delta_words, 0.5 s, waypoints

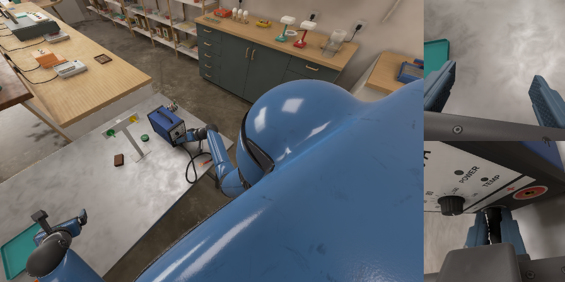R -190 756 547, -84 54 7, 48 68 55, 19. L -537 642 103, -57 67 48, 79 29 54, 94. Base. Camera 1617, 0 81 59, 100 0 0

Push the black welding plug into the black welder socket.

R right 1 down 2 away 1 tipnear 14 tipleft 12 open 15 L near 1 B500500500
